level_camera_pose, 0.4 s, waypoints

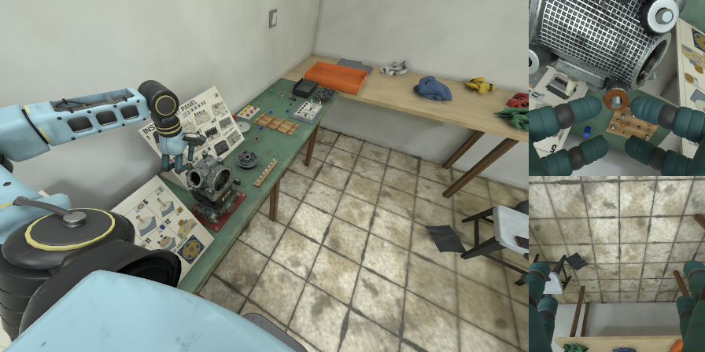R 482 327 57, 17 94 29, -85 0 52, 112, tips 19 -66 131, 19 66 131, -19 66 131, -19 -66 131. L -254 440 427, -6 100 1, -9 1 -100, 20, tips 18 17 109, 19 -19 109, -19 -14 108, -19 14 108. Base. Head 31 49. Camera 1465, 0 75 66, 100 0 0
R620582264517594529415500552112t500500500i500500500m500500500r500500500 L436610357494600501491501400020t500500500i500500500m500500500r500500500 B500500500 E500500

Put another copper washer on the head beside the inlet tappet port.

L437609357494600501491501400021t500501500m500496501r500504501
